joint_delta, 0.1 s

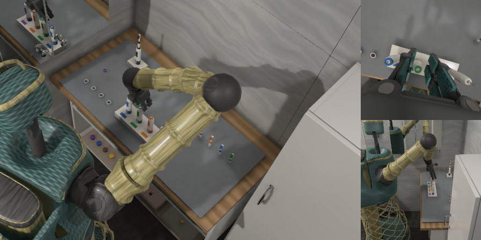R joints 139 25 43 131 94 53 -72, 585 -78 170, 29 -8 -95, -28 -96 0, 30. Torso joints 576. Base. Camera -406 -568 1688, 54 17 -82, 47 -88 13

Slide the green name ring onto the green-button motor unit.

R500500500500499500501506 B500500500
